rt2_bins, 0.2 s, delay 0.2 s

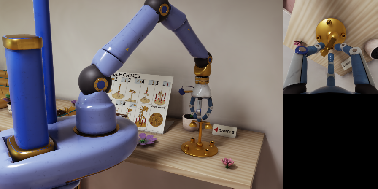R 546 -3 149, -4 -5 -100, 76 64 -7, 28, tips 0 -27 147, 17 10 146, -17 10 146. Base. Camera -344 -932 598, 52 81 -27, 85 -53 1

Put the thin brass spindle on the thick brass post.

0 104 156 126 131 125 142 179 128 128 128 128 128 128 128 128 128 128 128 128
